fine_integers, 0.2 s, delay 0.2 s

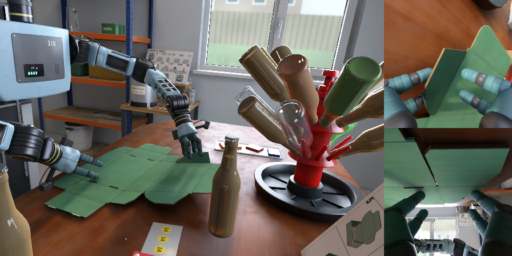R 337 -100 779, 6 80 -60, -100 7 1, 73, tips 17 -44 131, 19 44 130, -19 44 131, -19 -44 131. L 639 77 783, 48 -42 -77, 26 -77 58, 34, tips 19 25 110, 19 -25 109, -19 -26 110, -19 25 109. Base. Camera 811 -697 1136, -23 93 -29, 96 26 7
33742,-9973,77903,-15915,17188,8044,7269,1741,-4441,13085,1857,4449,13041,-1857,4404,13130,-1857,-4402,13131,63934,7741,78335,24757,5420,5496,3411,1857,2527,10978,1857,-2504,10949,-1857,-2579,11005,-1857,2483,10948,0,0,0

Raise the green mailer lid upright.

33679,-10040,77107,-15999,17132,7996,7255,1949,-4448,13088,1857,4464,13098,-1857,4442,13043,-1857,-4445,13044,60714,6771,83234,23313,-1342,7056,3349,1857,2530,10972,1857,-2494,10938,-1857,-2406,10833,-1857,2525,10892,3,-10,-1
